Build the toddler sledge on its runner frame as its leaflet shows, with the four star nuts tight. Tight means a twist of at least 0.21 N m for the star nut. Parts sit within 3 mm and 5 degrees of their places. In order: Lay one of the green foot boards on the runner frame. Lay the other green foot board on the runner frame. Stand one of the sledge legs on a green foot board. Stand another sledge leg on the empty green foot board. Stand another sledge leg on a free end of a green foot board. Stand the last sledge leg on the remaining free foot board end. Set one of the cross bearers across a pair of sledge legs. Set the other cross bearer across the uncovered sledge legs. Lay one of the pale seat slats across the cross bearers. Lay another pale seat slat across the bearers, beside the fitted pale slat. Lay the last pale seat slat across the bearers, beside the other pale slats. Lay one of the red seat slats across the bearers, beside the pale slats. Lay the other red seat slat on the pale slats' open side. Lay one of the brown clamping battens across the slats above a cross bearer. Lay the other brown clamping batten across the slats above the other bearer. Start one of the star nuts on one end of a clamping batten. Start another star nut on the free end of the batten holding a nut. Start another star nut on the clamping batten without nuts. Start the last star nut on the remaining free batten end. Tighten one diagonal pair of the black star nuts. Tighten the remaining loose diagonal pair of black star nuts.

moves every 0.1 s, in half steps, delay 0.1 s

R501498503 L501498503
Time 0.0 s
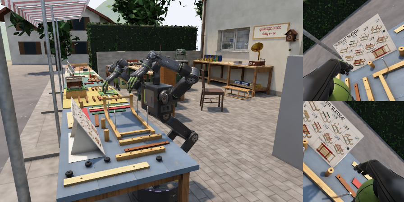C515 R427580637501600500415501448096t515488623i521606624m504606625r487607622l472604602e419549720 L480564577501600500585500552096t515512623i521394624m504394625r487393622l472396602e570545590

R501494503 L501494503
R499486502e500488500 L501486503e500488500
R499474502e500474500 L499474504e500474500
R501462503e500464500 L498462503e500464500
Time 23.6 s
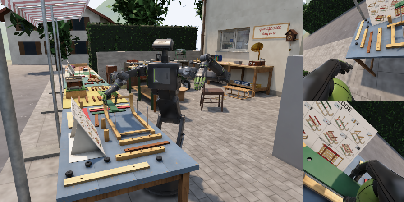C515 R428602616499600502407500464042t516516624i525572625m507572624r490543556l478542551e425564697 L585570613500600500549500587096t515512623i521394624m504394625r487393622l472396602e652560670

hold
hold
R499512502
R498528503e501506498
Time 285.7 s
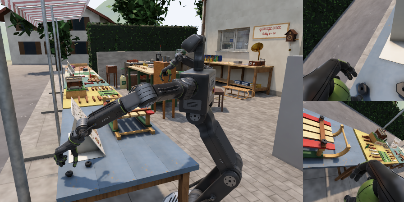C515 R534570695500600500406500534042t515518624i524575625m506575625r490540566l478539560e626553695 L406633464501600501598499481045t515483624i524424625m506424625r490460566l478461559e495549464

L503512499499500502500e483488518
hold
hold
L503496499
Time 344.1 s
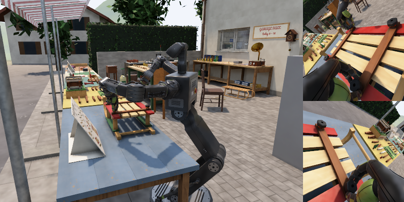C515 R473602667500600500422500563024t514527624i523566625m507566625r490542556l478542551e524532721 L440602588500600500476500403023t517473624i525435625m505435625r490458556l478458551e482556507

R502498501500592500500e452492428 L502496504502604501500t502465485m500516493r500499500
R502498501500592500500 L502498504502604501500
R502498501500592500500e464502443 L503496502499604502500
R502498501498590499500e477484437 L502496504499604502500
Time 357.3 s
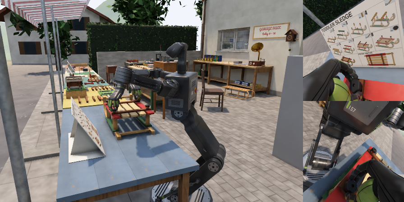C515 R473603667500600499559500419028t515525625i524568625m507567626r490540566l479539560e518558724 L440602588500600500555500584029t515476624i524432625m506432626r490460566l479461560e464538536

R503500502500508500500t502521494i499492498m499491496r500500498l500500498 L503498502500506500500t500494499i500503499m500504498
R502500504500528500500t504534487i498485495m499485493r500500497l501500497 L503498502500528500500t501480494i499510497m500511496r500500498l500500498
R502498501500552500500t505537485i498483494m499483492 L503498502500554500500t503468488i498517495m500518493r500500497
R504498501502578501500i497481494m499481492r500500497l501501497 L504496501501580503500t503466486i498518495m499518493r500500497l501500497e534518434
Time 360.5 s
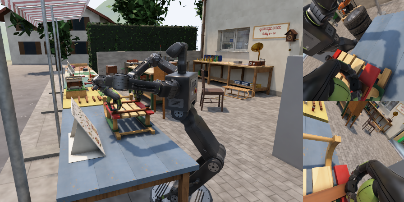C515 R473603667499600501538500593024t513527624i524566625m505566625r490543555l478541550e510526695 L440602588501600501401501513025t517473624i524434625m507434626r490457556l478458551e460547537

Rt500497500i499504500m500503500 L502496501499498502500t500503500i500497500m500497500
R504498501499496497500t500495500i499505500m500505500r500500501l500500501 Lt500505500i500495500m500495500
R504498501499492497500t501493500i500508500m501508500r500500503l500500503 L503496499497492501500t499507500i499493499m500493499r500501502l500501501
R504498501500472500500t502495500i501504500m501506500r500499504l501497504 L504496498497468501500t498505500m500495499r500502506l501502505
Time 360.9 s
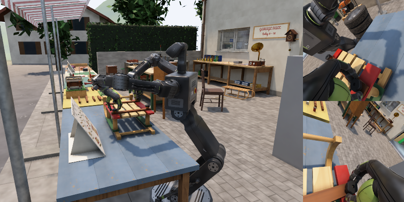C515 R473603667500600500536500593034t513522624i523571625m505570626r490543556l478541551e510526695 L439602588501600501401500511034t517477624i524429626m507429626r490457556l478458551e460547537

R504498498500446500500t502498500m501503500r500498507l501499504 L504498498499442502500i499498500m500498500r500501504l500501504e518502466
R504498498500422500500t501501500r500500504 L504498498500418500500t499500500r500503504l500501503
R504496501501406498500r500501504l501499503e529480536 L506496499500400500500i500502500r500502504l501502503
R503496502501400498500r500500502l501498503 L504496501500392500500t500499501i500501500
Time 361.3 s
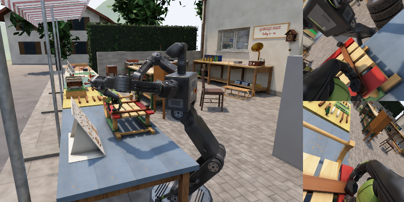C515 R473603667500600500491500600040t515519624i524574625m506575626r490541562l478540556e513524698 L439602588500600500407500463041t515481624i523425625m507426626r490460562l478460555e464548530

R503498502500398500500r500500502l501499503 L504498501499390497500l501501502e560516422
R503498502500398500500r500499501 L503498502501390498500r500499501l500500501
R503498502500398500500r500499501e555506577 L503498502500392500500r500499501
R503498502500404500500r500499501 L504498501500398500500r500499501l500499501
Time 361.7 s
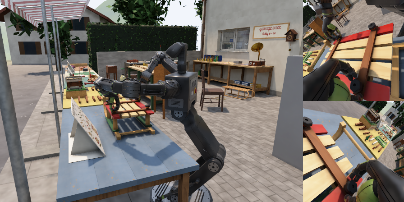C515 R473603667501600500425500566040t515520624i524574625m506575626r490541565l479539559e522522711 L440602588500600500463500407040t515480625i523426625m507426626r490460565l479462558e476552513

R503498502500408500500r500499501l500500501 L504498501500402500500r500499501
R502500501500412500500e555528565 L503496502500406500500r500500501l500499501
R502500501500416500500 L502496504501410498500
R501498503499422502500e546514540 L503498502501416498500
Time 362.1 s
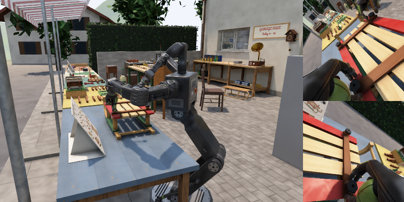C515 R473603666500600501400500503040t515520624i524574625m506575626r490540566l479539560e534526726 L440602588500600499534500406039t515480625i523426625m507426626r490460566l479461559e488559503

R501498503497428501500 L502498501500422500500
R501496503498434499500 L502498501500428500500
R501498503500436500500 L503498502498430499500
R501498503500436500500e503558528 L503496502498430499500
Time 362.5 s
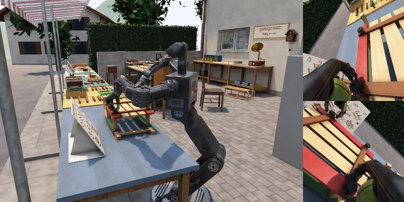C515 R473603666500600500412501452040t515520624i524574625m506575626r490540566l479539560e542530733 L440602588500600500579500439039t515480625i523426625m507426626r490460566l478461559e490561502

R502498501500434500500e491590532 L501496503500430500500
R503500502500432500500e482600524 L501498503500428500500
R503500502500422500500e468604508 L502498504498416499500e440442554
R503500502500408500500 L503498502499404497500
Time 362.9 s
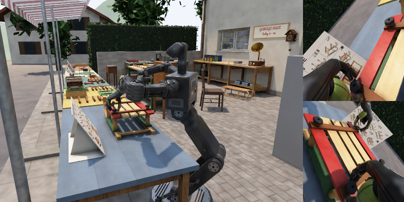C515 R473603667500600500446500416040t515520624i524574625m506575626r490540566l479539560e540546739 L440602588500600500599500488039t515480625i523426625m507426626r490460566l478461559e482554507

R503498502500400500500 L503496502498396499500
R502498501502398501500 L503500502498392496500e434446600
R501498498502396501500 L502498501499390497500
R502498497502398501500 L503498499498392499500e459466588
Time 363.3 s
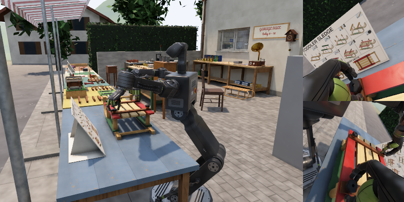C515 R473603667500600500516500401040t515520624i524574625m506575626r490540566l479539560e529559734 L440602588500600501579500561039t515480625i523426625m507426626r490460566l478461559e468542525

R504498498500430500500 L506498499497426498500
R503498499 L504496501498468499500
R503498502503494499500
hold
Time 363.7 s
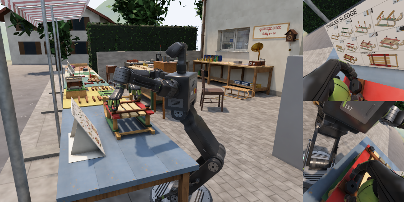C515 R473603667500600499554499416040t515520624i524574625m506575626r490540566l479539560e519561726 L439601588500600500546500589039t515480625i523426625m507426626r490460566l478461559e463538537

hold
R500500500502502501500t500503500i500496500m500496499 L501500498500502500500t500496499i500503500m499504499
R500500500502504501500t500505500i500495500m500494499 L501500498500504500500t500494499i500504500m499506499
Ri500495500 Lt500495500i500504500
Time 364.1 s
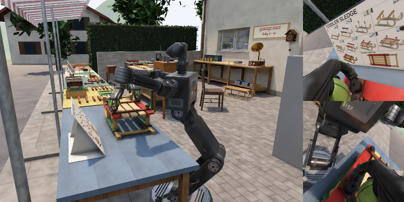C515 R473603667500600500554500416036t515521624i524572625m506572625r490540566l479539560e518561725 L440602588500600500547500589036t515478624i523427625m506428625r490460566l478461559e463538537

R504498501500502500500t500504500i500495500m500496500 L503498499500502500500i500504500m500504500
R504498501500502500500t500504500i500495500m500496500 L503498499500502500500t499502500i500504500m500504500
R502498501500504500500t500499500i500495500m500496500 L503498499500502500500i500504500m500499500
R502500501t501506498i499497499m500498499 L504498501500504500500t500499500i501500500m501500500
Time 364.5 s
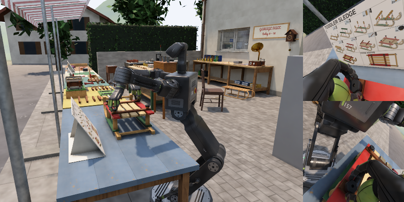C515 R473603667500600500552500415028t515524625i524567626m506567625r490540566l479539560e519561725 L440602588500600500548500588030t515477624i523432625m506432625r490460566l478461559e463538537

R503500502499506502500t502521494i498491497m500492497r500501498l500501498 L503496502500508500500t501485497i499506499m500506498r500500499l500500499
R503498502499528502500t504534488i497484495m499486494r500500497l501500497 L503496502500528500500t502473493i498511497m500512496r500500497l501500497
R502498501500552500500t504537485i498482494m499484493r500500497l501500497e536494533 L503498502500554500500t502477493e519502464
R502498501500576500500t505536485i498481493m499483493r500500497l501500497 L502498501502582501500t502475492i499513496m499511496r500500497l501499497
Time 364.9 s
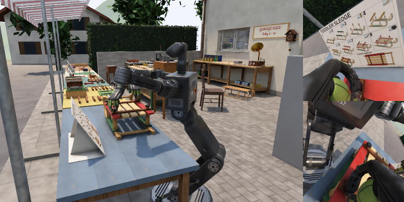C515 R473603667500600500539500408025t514527624i524567625m506566625r490540564l479539558e521561727 L440602588501600500561500579026t515473624i523433625m506433625r490460564l479461557e464539535

R504498501499594502500i497480493r500500497 L503498499502600501500t502475491m499512495r500500497l501499498
R504498501499600502500t505532488i497482494m500485494r500500497l500500498e569476545 L503498499501606503500t502473490i498514495m500513495r500500497l500500498e557548406
R503498499499598502500t507535485i496481493m500483493r500500497l500500498 L504498501501604503500t503468487i498517494m500515494r500500497l500500498
R503498499499590502500l500501498e547446519 L503498499502596501500t503465485i497518494m500516493r500500497l500500498
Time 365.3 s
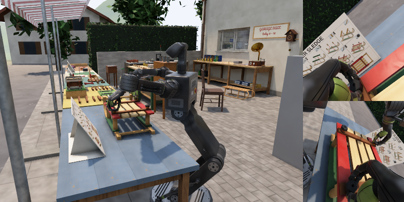C515 R473603667500600501472501404024t513527624i525566625m506566625r490540560l479539555e533558737 L440602588500600500598500519025t516473624i524433625m506434625r490460561l479460555e473545518

R503498499497582501500t507536485r500501497l500501498 L502496501502588501500t503466486l500499498
R503498499499576502500m500484493l500501498 L502498501501582503500i497518494r500499498l500499498
R503498499499574502500 L502498501501580503500
R503498499499574502500r499501499l500501499e497452483 L503498502502578501500
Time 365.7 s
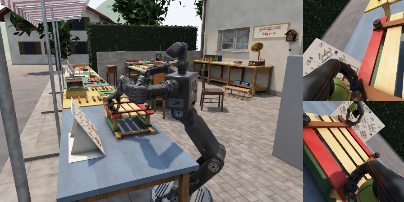C515 R473603667500600500423500437024t514527624i523566625m506566625r490541557l479540552e541547740 L440602588500600499590500456024t516472624i523433625m506434625r491460558l479459552e486557505

R503498499500576500500 L503498502502580501500r499499499l500499499
R503498499500578500500 L502498501502584501500
R503498499502582501500r500502499l500501499 L502498501502588501500
R503498499502586501500e442468450 L503498502501590503500t502466485r500499499
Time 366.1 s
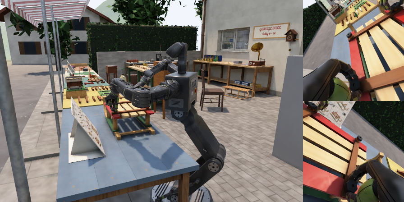C515 R473603667501600499401501489024t514527624i523566625m507566625r490542557l478541551e539539736 L440602588501600500548499412024t516472624i524433625m506434624r490459557l478458551e490561502

R501498498502588501500 L502498501501594503500
R501498498502594501500e430472428 L502498501501600503500
R500498500500600500500 L502498501502606501500
R500498500502602501500e434486418 L503496502500610500500
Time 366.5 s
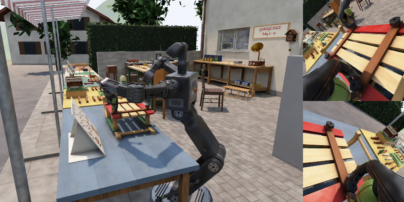C515 R473603667500600499415501553024t514527624i523566625m507566625r490543556l478542550e526534724 L440602588500600500479500402024t516472624i524433625m506434625r490458556l478458551e483557507

R500498500502604501500 L502496504499610502500
R502498501502604501500e448500425 L502496504499612502500
R502498501500604500500e464482424 L502496504500612500500
R502498501501604498500e476464420 L503498502500612500500
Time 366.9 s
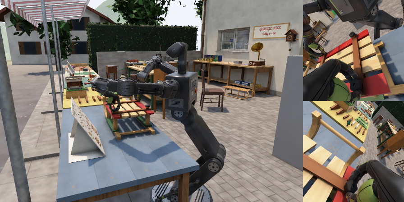C515 R473603667500600499476501597024t514527624i523566625m507566625r490543556l478542550e514532709 L440602588500600501415500448024t516472624i524433625m506434625r490458556l478458551e469552522

R502498501501604498500e483468424 L503496502499610502500
R502498501500578500500 L503496502497582501500
R502498501500536500500 L503496502497540501500t500467486r500499500
hold
